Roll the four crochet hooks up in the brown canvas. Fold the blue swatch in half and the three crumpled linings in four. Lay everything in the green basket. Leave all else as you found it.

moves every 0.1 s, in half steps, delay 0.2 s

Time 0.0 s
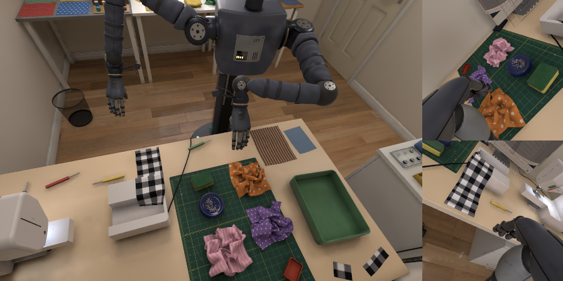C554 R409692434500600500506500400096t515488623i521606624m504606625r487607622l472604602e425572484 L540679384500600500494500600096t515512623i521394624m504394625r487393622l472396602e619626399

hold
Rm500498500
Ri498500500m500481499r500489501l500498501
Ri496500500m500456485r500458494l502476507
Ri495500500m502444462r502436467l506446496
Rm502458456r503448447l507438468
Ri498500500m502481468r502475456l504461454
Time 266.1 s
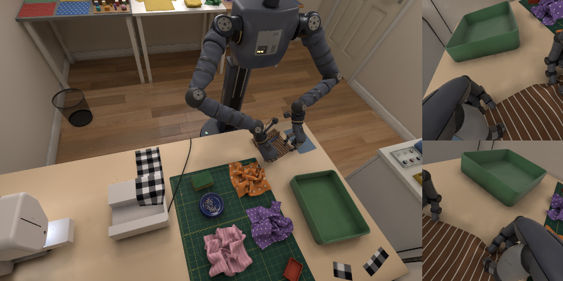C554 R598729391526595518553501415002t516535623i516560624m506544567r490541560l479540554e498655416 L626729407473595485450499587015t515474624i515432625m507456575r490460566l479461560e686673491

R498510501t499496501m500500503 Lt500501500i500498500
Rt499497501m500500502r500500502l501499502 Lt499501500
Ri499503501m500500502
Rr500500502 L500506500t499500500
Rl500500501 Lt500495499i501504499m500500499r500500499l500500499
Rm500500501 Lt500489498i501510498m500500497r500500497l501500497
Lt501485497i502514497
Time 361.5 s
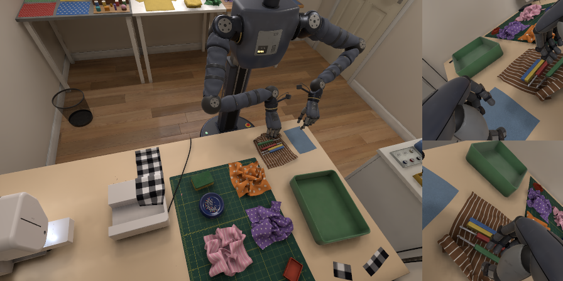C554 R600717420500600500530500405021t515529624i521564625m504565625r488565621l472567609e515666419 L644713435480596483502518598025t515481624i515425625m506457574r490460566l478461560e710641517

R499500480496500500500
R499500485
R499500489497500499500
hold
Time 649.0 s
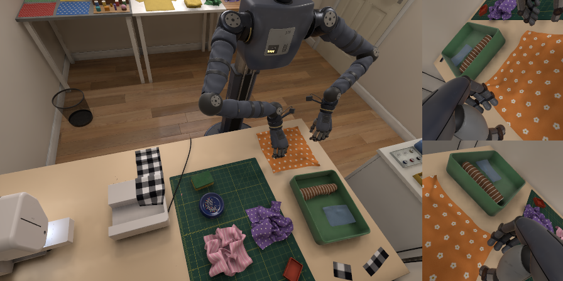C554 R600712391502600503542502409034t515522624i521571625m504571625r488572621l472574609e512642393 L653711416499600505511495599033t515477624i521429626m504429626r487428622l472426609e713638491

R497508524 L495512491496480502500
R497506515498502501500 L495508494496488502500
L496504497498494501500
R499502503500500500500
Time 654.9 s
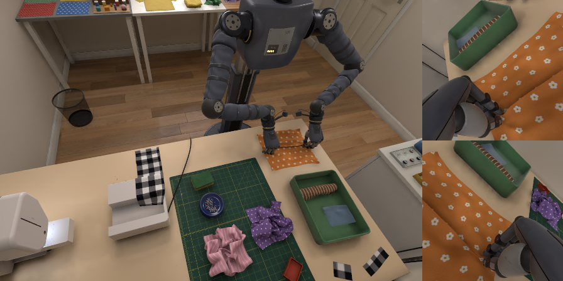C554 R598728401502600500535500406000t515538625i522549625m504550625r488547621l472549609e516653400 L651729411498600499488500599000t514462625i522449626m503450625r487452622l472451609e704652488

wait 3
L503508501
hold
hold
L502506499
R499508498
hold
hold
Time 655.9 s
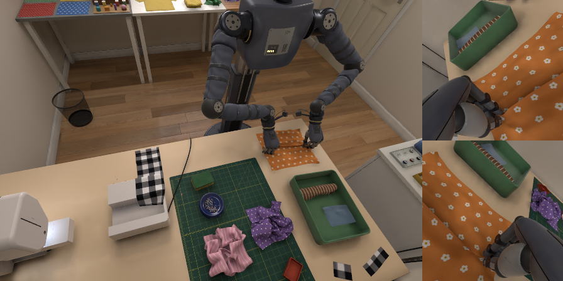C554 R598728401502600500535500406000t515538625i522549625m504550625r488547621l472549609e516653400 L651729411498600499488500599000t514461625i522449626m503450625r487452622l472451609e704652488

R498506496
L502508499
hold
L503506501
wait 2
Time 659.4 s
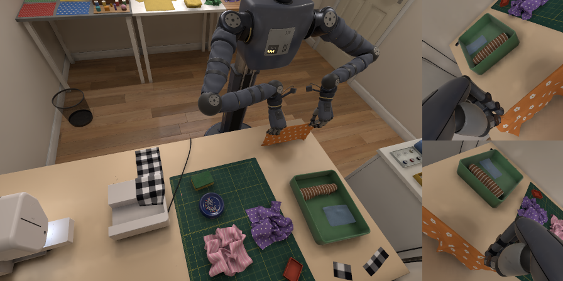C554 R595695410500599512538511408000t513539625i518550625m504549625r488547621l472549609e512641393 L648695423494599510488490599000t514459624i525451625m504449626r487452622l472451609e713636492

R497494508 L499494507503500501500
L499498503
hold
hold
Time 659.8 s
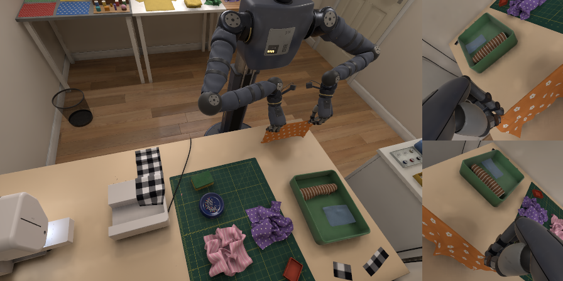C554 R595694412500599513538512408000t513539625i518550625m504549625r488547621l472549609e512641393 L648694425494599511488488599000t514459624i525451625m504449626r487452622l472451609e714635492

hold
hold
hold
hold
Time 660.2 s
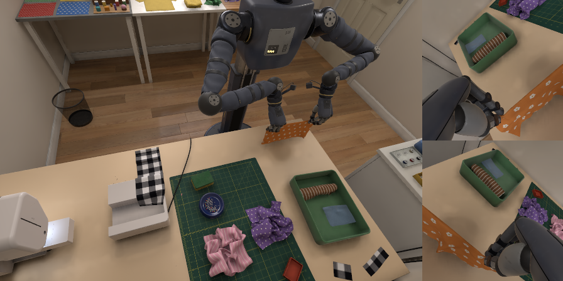C554 R595694412500599513538512408000t513539625i518550625m504549625r488547621l472549609e512640393 L648694426494599512488488599000t514459624i525451625m504449626r487452622l472451609e714635492

hold
hold
hold
hold
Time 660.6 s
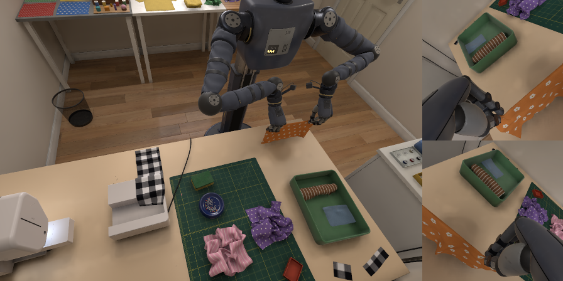C554 R595694412500599513538512408000t513539625i518550625m504549625r488547621l472549609e512640393 L648694425494599512488488599000t514459624i525451625m504449626r487452622l472451609e714635492

hold
hold
hold
R501508497 L501506497
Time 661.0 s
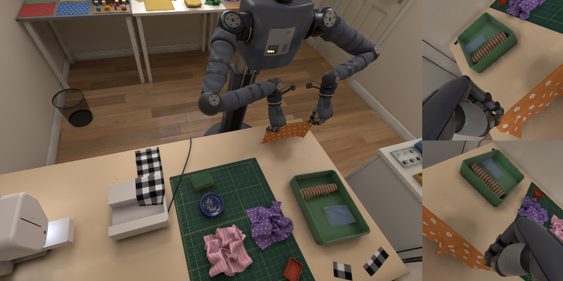C554 R595694412500599513538512408000t513539625i518550625m504549625r488547621l472549609e512640393 L648694425494599512488488599000t514459624i525451625m504449626r487452622l472451609e714635492

R502516495 L502514495
R501520493 L503520492
R502520490 L504522491
R502522487e498500501 L503522489
R502524487 L503522489
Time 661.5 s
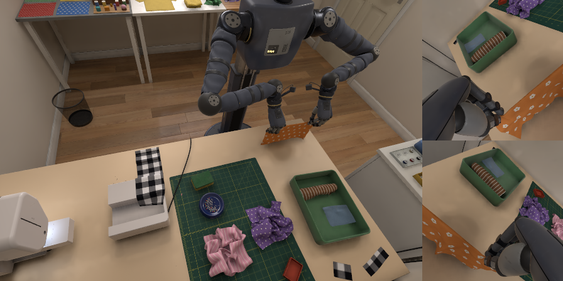C554 R595697410500599513538512409000t513539625i518550625m504549625r488547621l472549609e512642394 L648697424494599512488488599000t514459624i525451625m504449626r487452622l472451609e713637492

R503524485 L504524487
R504524482 L504524482
R504522478 L507524478
R505522475 L508524476
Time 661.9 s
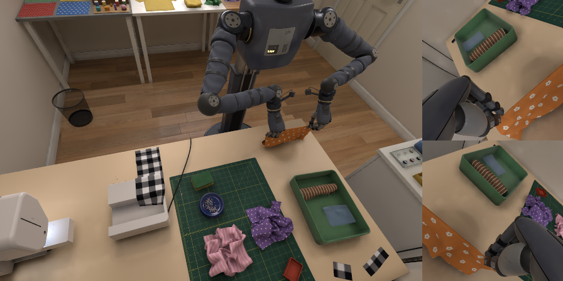C554 R596702407500599513538512409000t513539625i518550625m504549625r488547621l472549609e511642394 L649702421494599512488488599000t514459624i525451625m504449626r487452622l472451609e712639490

R506522472 L509522473
R507524469 L509522470
R508524469e504498498 L508522469
R508524469e505498497 L508524469
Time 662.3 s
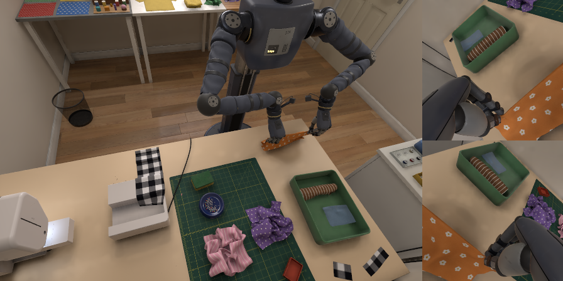C554 R597707402500599513538512409000t513539625i518550625m504549625r488547621l472549609e511643394 L650707416494599512488488599000t514459624i525451625m504449626r487452622l472451609e710642487

R508522469e504500498 L508524469
R507524469e504504500 L508524469
R507524469498500501500e507504501 L509524470497500499500
R508526471e509504500 L509524473
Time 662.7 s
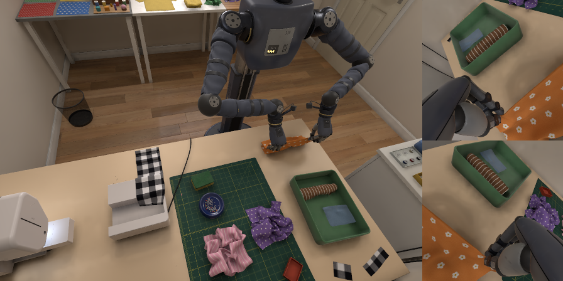C554 R599712395500599513538512409000t513539625i518550625m504549625r488547621l472549609e512643394 L652712409494599512488487599000t514459624i525451625m504449626r487452622l472451609e708645483

R507524474498500501500 L509524473499500498500
R507524474 L509524473499500498500
R506524472497500499500 L509524473
R506522472 L509522473499500498500
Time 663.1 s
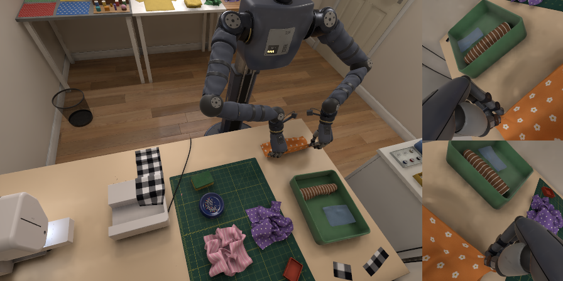C554 R601718389499599513538512408000t513539625i518550625m504549625r488547621l472549609e514644394 L654718403494599511488488599000t514459624i525451625m504449626r487452622l472451609e706647480

R507520474498500501500 L507518474
R507518474498500501500 L508518476496500497500e493504481
R506516477 L508516476e493502483
R506514477497500499500 L506514477
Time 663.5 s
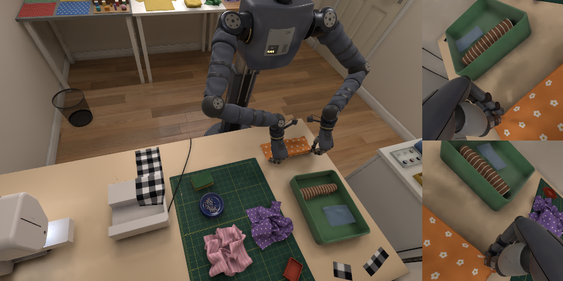C554 R602723383499599512538511408000t513539625i518550625m504549625r488547621l472549609e517646394 L655723397495599511488489599000t514459624i525451625m504449626r487452622l472451609e704649476

R504512478 L507512478
R505512479497500499500 L506512481497500499500
R504510482 L506510481
R503508485 L505508484
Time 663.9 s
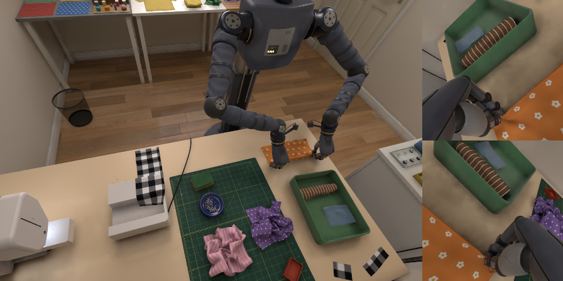C554 R603726378499599510538510408000t513539625i518550625m504549625r488547621l472549609e518647395 L657726392496599509488490599000t514459624i525451625m504449626r487452622l472451609e702650473

R502504490 Lm500507497
hold
hold
hold
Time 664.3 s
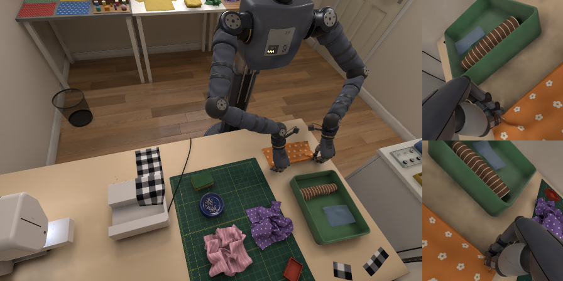C554 R604727375500600510538509408000t513539625i518550625m504549625r488547621l472549609e519647395 L657727389496600508488491599000t514459624i525451625m504449626r487452622l472451609e701651472

hold
Rt504521491i502488495m500498498r499502501l500502500 Lt503481492i495509496m501505497r500498500l500498500
Rt503506496i503501499m500508500r499509501l498509501 Lt502496497i496499499m501495499r500492500l498491501
Rt501489499i502516502m500517501r499519501l499521501 Lt501513500i498485501m501487500r499482500l499480501
Rt501483500i501522501m500520501r500521500l500522500 Lt502519501i499483500m501482500r500479500l500479500
Rt501481500i500521499m500515500r501513500l502515499 L500500500t502521501i498480499m500484500
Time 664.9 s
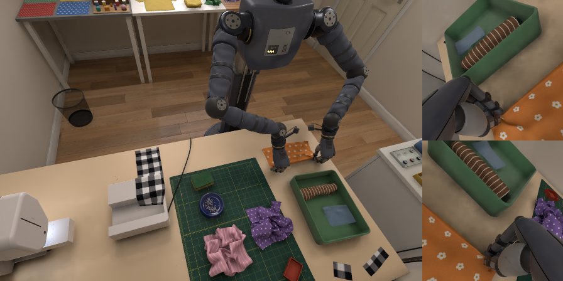C554 R604727375500600510538509408000t514539624i521551626m504553624r487552622l471554610e519647395 L657727389496600508488491599000t512459623i522448626m504446625r487448622l471446610e701651472

Rt500489500i500510499r501509499l501507499 Lt501511500i499488499m500491500r501491500l501493499
Rt500497500m500503500l501503499 Lt500503500i499495500l501497499
Ri500499500
Rr500501500
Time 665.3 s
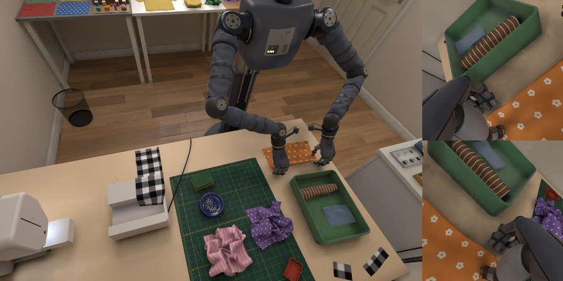C554 R604727375499600510538509408035t515522624i521572625m504571625r488570622l472573609e519647395 L658727389496600508488491599035t515478624i521428625m504429625r487429622l472428609e701651472

hold
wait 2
R500496500 L500496500
R500490500e502490495 L500488500
R500482500 L500474500
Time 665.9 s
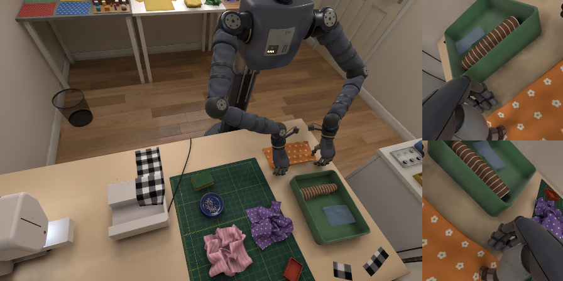C554 R604727375499600510538509408034t515522625i521571625m504572625r488572622l473574609e519647395 L657727389496600508488491599034t515478625i521429626m504429625r488428622l472426609e701651472

R500472500 L500462500
R498464501498500501500 L498456501500508500500
R497456499 L496458502498518501500
R494454497497498499500 L490464503498528501500
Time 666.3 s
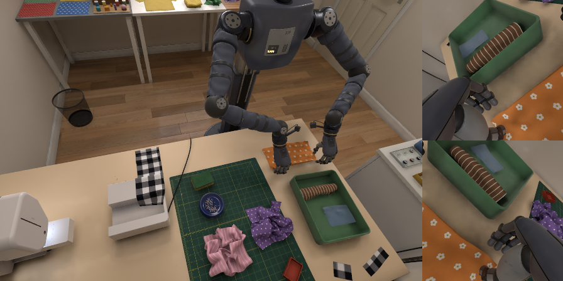C554 R604721375499600509538509408034t515522625i521571625m504572625r488572622l473574609e518644393 L657720389496600508490491599034t515478625i521429626m504429625r488428622l472426609e703648473

R484456490496498500500e477472490 L485470506498532501500
R475464486496498500500e471474492 L480474508496534502500
R470468482495498498500e466476495 L475480508496536502500
R465472480495498498500 L472484510498536501500
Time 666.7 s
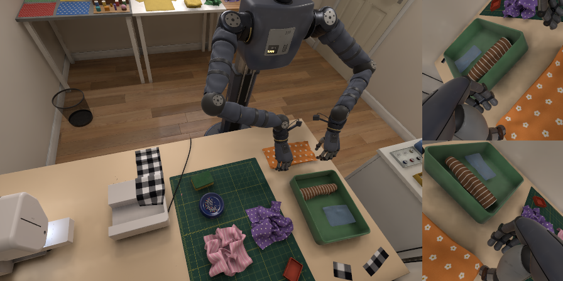C554 R601712373499600506539506408034t515522625i521571625m504572625r488572622l473574609e513639392 L654713390497600507513494599034t515478625i521429626m504429625r488428622l472426609e706643473

R464474478496498500500 L470486511498536501500
R464476478496498500500 L470490511498534501500
R464476478496498500500 L469492509498534501500
R463476476496498500500 L471496509498536501500e501484484
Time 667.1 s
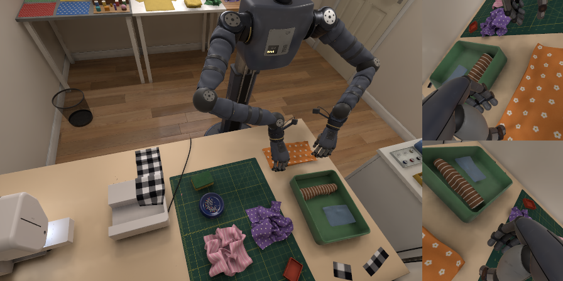C554 R593707369500600502541502409034t515522625i521571625m504572625r488572622l473574609e505634392 L648710393499600506538495592034t515478625i521429626m504429625r488428622l472426609e708640472

R465478476495498498500 L472498508496536502500e500484482
R464480474495500498500 L474500507496534502500
R464480474 L472500508498534501500
R466480473497500499500 L471500506498536501500
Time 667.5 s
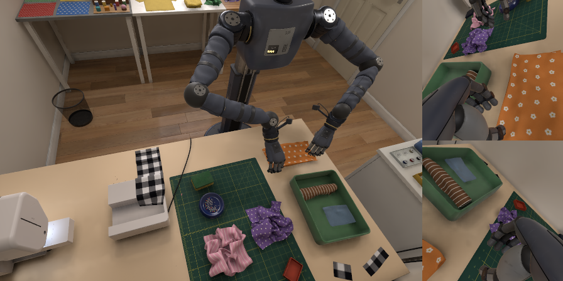C554 R586702364501600499542498409034t515522625i521571625m504572625r488572622l473574609e499631393 L643710394499600504559497581034t515478625i521429626m504429625r488428622l472426609e708637470

R465482471496500500500e470476507 L471502506498536501500
R465482471496500500500 L473502505498536501500
R465484471497500499500 L471502506498536501500
R463488472496500497500 L471504506498534501500
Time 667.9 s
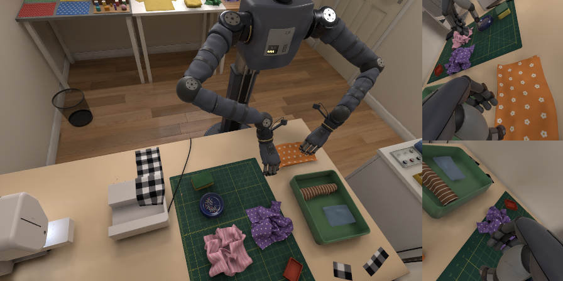C554 R579698358501600496542496409034t515522625i521571625m504572625r488572622l473574609e492627395 L637710395500600503578499563034t515478625i521429626m504429625r488428622l472426609e706636465

R464488469 L470506507497534499500
R466488470496500500500 L471506506497532499500
R470490473 L475506504498530501500
R476494481497500499500 L480506501498524501500
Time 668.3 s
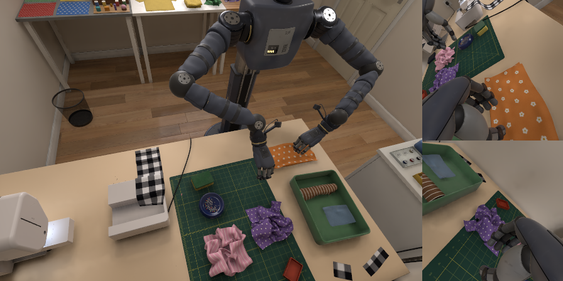C554 R570695351502600493542493409034t515522625i521571625m504572625r488572622l473574609e485623398 L630711397500600501592499538034t515478625i521429626m504429625r488428622l472426609e703638459

R484496486 L488506502500516500500
R491498491 L492502502500508500500
hold
hold
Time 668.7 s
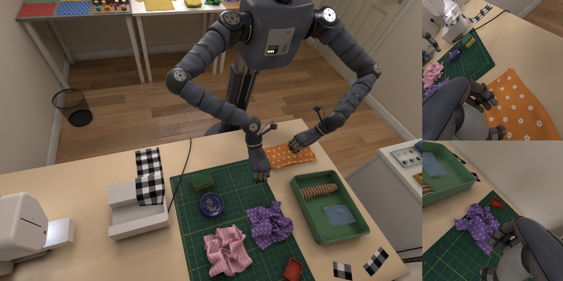C554 R566694348502600492542492409034t515522625i521571625m504572625r488572622l473574609e482622399 L627712397500600500597500526034t515478625i521429626m504429625r488428622l472426609e701639457

hold
L500510500t500504500i500496500m500496500r500496500l500496500
L500520500
L499534503e492512497
L499546503e489516497
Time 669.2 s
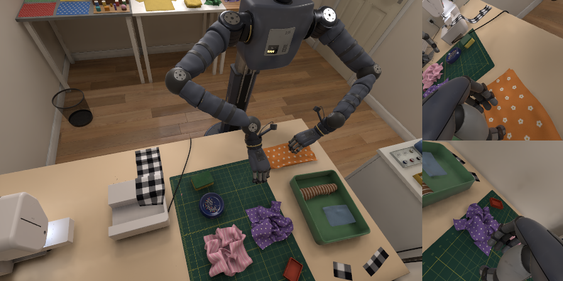C554 R566694347502600492542492409034t515522625i521571625m504572625r488572622l473574609e482622399 L627713397500600500597500526037t515479625i521427626m504427625r488426622l472425609e700640457

L499552503
L499548503
L499538503
L498526501
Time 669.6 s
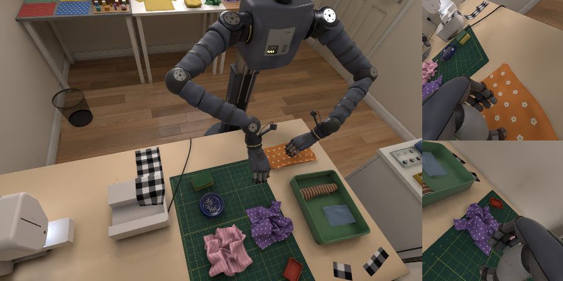C554 R566694347502600492542492409034t515522625i521571625m504572625r488572622l473574609e482622399 L627723398500600500597500526042t515481625i521425626m504425625r488424622l472423609e697645456

L500512500
hold
hold
hold
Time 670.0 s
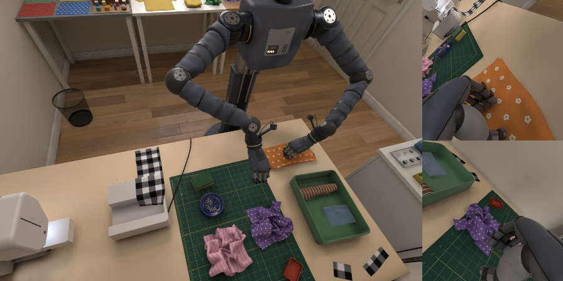C554 R566694347502600492542492409034t515522625i521571625m504572625r488572622l473574609e482622399 L626728398500600500597500526042t515481625i521425626m504425625r488424622l472423609e696647456

L500502500
L500506500
L500508500
L500506500
L501506502
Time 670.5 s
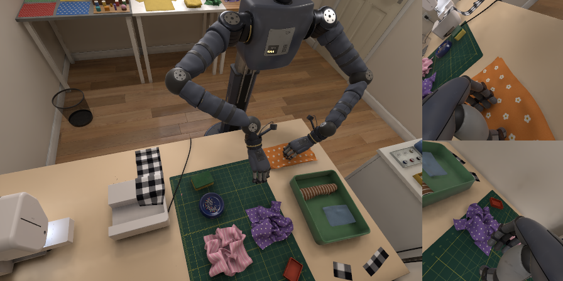C554 R566694347502600492542492409034t515522625i521571625m504572625r488572622l473574609e482622399 L626728398500600500597500526042t515481625i521425626m504425625r488424622l472423609e696647456

hold
L500508500
hold
Lm500499500
hold
Li500499500
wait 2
L501506502t500494500i500504500m500504500r500506500l500506500
hold
Li500505500m500504500r500506500l500506500
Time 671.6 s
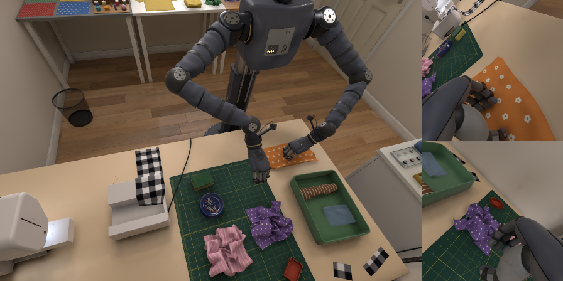C554 R566694348502600492542492409034t515522625i521571625m504572625r488572622l473574609e482622399 L626729398500600500597500526042t515482624i521425625m504425625r488424622l472423609e695647456

Lt500495500i500505500m500504500r500506500l500505500
Lt500495500i500505500m500504500r500506500l500505500
Lt500495500i500505500m500504500r500506500l500505500
Lt500494500i500505500m500504500r500506500l500505500
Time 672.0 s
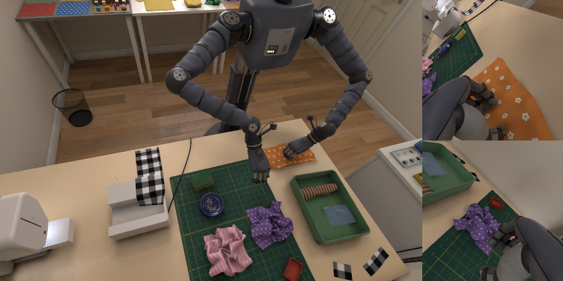C554 R566694347502600492542492409034t515522625i521571625m504572625r488572622l473574609e482622399 L626729398500600500597500526032t515477625i521430625m504430625r488432622l472431609e695647456

Lt500494499i500505500m500504500r500506500l501505500
Lt500494500i500505500m500504501r500506499l501505500
Lt500494500i500506500m500504501r500506499l500505500
Lt500495500i500506500m500505500r500506500l500504500
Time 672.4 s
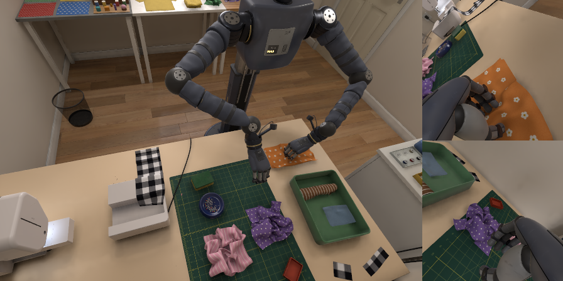C554 R566694347502600492542492409034t515522625i521571625m504572625r488572622l473574609e482622399 L626728397500600500597500526023t515473625i521434626m504435625r488440622l472437609e695647456

L502506504t500493500i500507500m500506500r500505500l500504500
Lt501492499i500507499m500506499r500505500l500505500
Li500507500m500505500r500506500
Lt501492499i500507499m500505500r500505500l500505500
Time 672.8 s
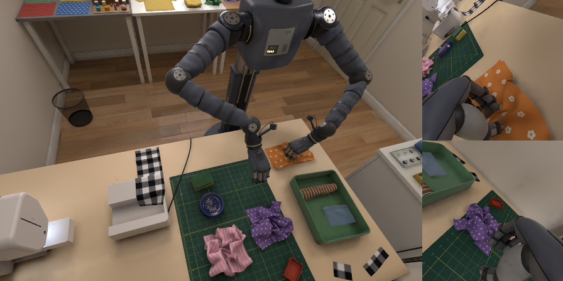C554 R566694347502600492542492409034t515522625i521571625m504572625r488572622l473574609e482622399 L626728397500600500597500526012t514468625i521441626m504441626r488446622l472442609e696647456

L501508502i500507499m500505500r500505500l500505500
Lt501495500i500508499m500505500l500505500
L502508504t501498499m500506500
L502506504i500502499m500506499
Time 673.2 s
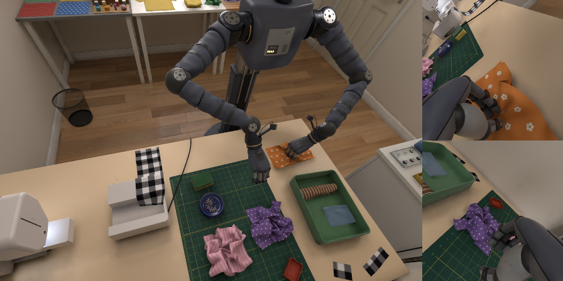C554 R566694347502600492542492409034t515522625i521571625m504572625r488572622l473574609e482622399 L626728397500600500597500526005t514466625i521446626m504446626r487452622l472448609e695647456

Lt501492498i499503499m500502499
Lt501487497i499504498m500501498
R500500500 Lt502483496i499507498m500502498
Lt502483495i499508497
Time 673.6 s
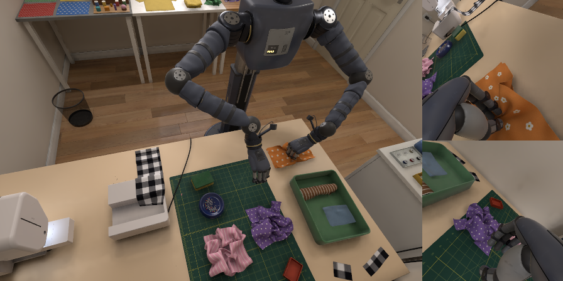C554 R566694347502600492542492409034t515522625i521571625m504572625r488572622l473574609e482622399 L626728397500600500597500526002t514466625i521448626m504449626r487453622l472451609e696647456

hold
hold
hold
hold
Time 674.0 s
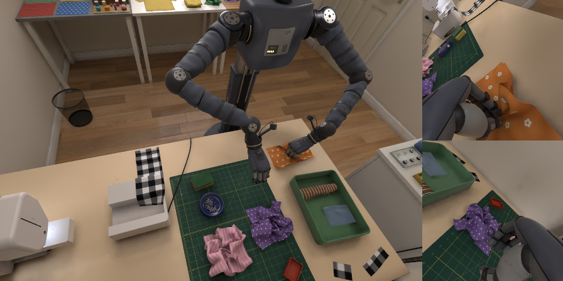C554 R566694347502600492542492409034t515522625i521571625m504572625r488572622l473574609e482622399 L626728398500600500597500526000t514463625i521448626m504449625r487453622l472451609e696647457

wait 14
L499504503
hold
L501506502
hold
hold
hold
L501508502
hold
hold
hold
L501504502t502482494i500510496m501504498
L501500502t504473489i499514494m501507497
L501494502t504469486i499517493m501508496
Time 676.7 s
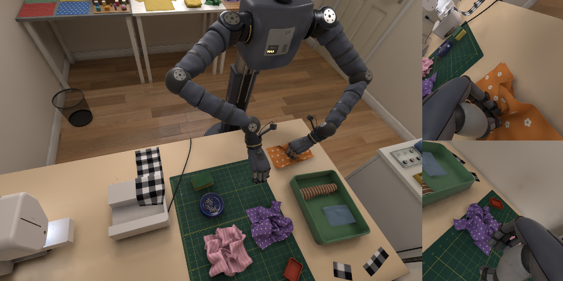C554 R566694347502600492542492409034t515522625i521571625m504572625r488572622l473574609e482622399 L626728398500600500597500526000t514463625i521448626m504449625r487453622l472451609e696647457

L501486502t504469486
L501480502i500518492
L500476500
L500474500
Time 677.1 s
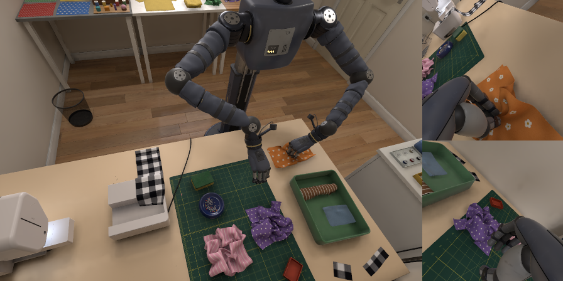C554 R566694347502600492542492409034t515522625i521571625m504572625r488572622l473574609e482622399 L626726398500600500597500526000t512461625i516447626m504450625r487453622l472451609e696646457

L500474500
L500474500
L500474500
L500474500
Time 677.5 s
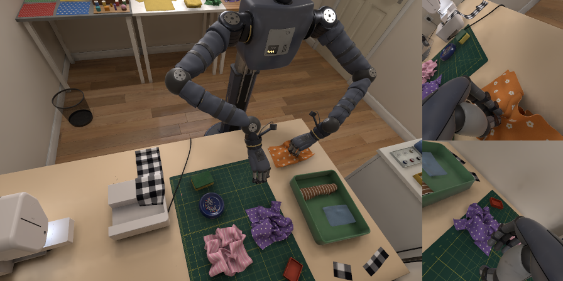C554 R566694347502600492542492409034t515522625i521571625m504572625r488572622l473574609e482622399 L627720398500600500597500526000t514460624i522449626m504449625r487453622l472451609e698643457

L501474502
L500474500
L500474500
L500476500
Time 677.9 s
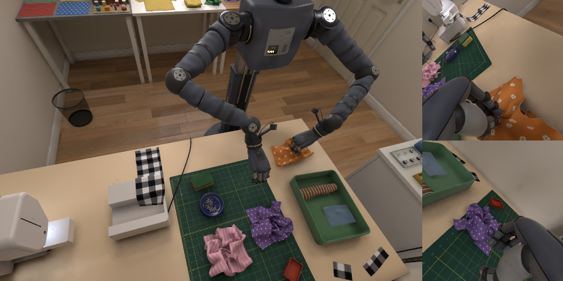C554 R566694347502600492542492409034t515522625i521571625m504572625r488572622l473574609e482622399 L627714398500600500597500526000t514460624i522449626m504449625r487453622l472451609e700641457

L500480500
L500486500
L500490500
hold
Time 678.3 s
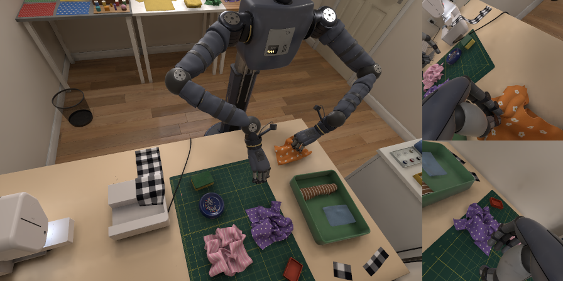C554 R566694347502600492542492409034t515522625i521571625m504572625r488572622l473574609e482622399 L627710398500600500597500526000t514460624i522449626m504449625r487453622l472451609e701639457

hold
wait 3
L500496500
L500490500e503490496
L501482497e504486495
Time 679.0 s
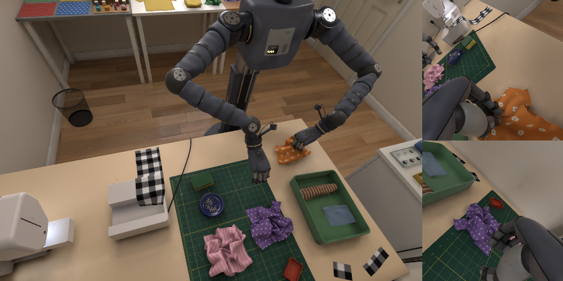C554 R566694347502600492542492409034t515522625i521571625m504572625r488572622l473574609e482622399 L627709398500600500597500526000t514460624i522449626m504449625r487453622l472451609e701639457

L500478500e505486497
L500472500
L500468500
L501464497
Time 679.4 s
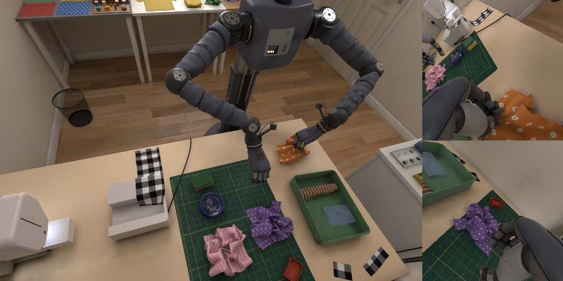C554 R566694347502600492542492409034t515522625i521571625m504572625r488572622l473574609e482622399 L627705397500600500597500526000t514460624i522449626m504449625r487453622l472451609e702635457

L501464497
L502466499
L500466500
L499464498
